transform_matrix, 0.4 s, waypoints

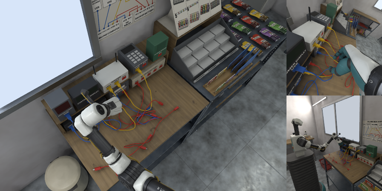R 607 -269 1033, 31 -4 -95, -12 -99 1, 17, tips 15 24 125, 15 69 125, 6 43 74, -10 40 66, -22 40 59. Base. Camera 184 -19 1967, 33 -38 -86, -70 -71 5
matrix: 0.944 -0.121 0.308 0.607 -0.113 -0.993 -0.045 -0.269 0.311 0.007 -0.950 1.033; gripper: 0.017; thumb: 0.015 0.024 0.125; index: 0.015 0.069 0.125; middle: 0.006 0.043 0.074; ring: -0.010 0.040 0.066; little: -0.022 0.040 0.059
base: 0.000 0.000 0.000

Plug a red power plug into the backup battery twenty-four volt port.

matrix: 0.943 -0.121 0.309 0.607 -0.113 -0.993 -0.044 -0.269 0.312 0.006 -0.950 1.033; gripper: 0.016; thumb: 0.015 0.025 0.125; index: 0.015 0.068 0.125
base: -0.022 -0.083 0.047
